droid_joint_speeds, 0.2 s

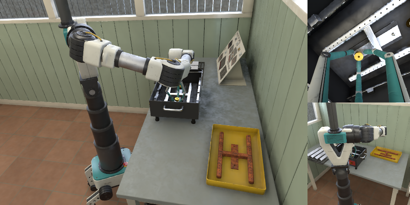R joints 72 34 -92 92 -107 79 -118, 488 -75 85, 0 -1 -100, 100 -2 0, 34, tips 0 -23 199, 20 12 200, -20 12 200. Torso joints 455. Base. Camera 72 -1204 908, 19 80 -57, 95 -28 -9

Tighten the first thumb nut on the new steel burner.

[0.11, 0.00, -0.16, 0.01, 0.08, -0.11, -2.12, 0.82, 0.000, 0.005, 0.003, -0.007, -0.005, 0.000, 0.005, -0.005, 0.000, 0.000, 0.000, 0.000, 0.00]
